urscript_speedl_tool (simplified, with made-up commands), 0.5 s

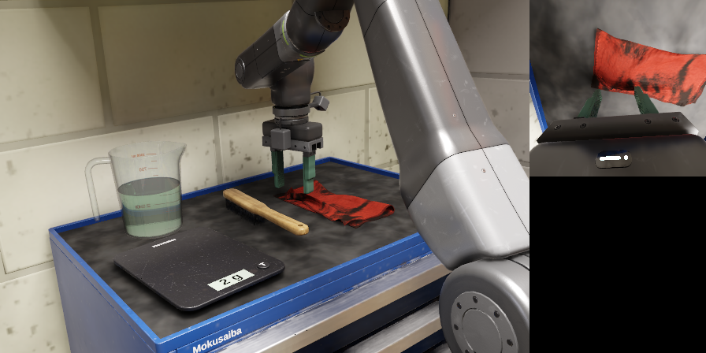R 39 306 973, -1 100 0, 76 1 -64, 60. Camera 343, -2 28 96, 100 6 0

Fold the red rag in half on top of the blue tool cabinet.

speedl(in_tool([-0.015, 0.034, 0.037, 0.00, 0.01, 0.43]), a=5)
rq_move(116)
